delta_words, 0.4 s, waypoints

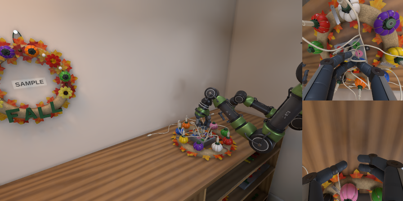R 578 565 1137, -2 100 3, 59 4 -81, 22, tips 0 -20 129, 12 19 131, -12 19 131. L 326 495 921, 19 97 14, -97 21 -14, 0, tips 0 4 144, 12 -10 148, -12 0 144. Base. Camera 630, -1 31 95, 100 3 0

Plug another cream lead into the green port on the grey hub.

R right 0 close 1t500499500i500500500m500500500 L right 3 down 2 near 4t500488494i500514493m500505497 B500500500
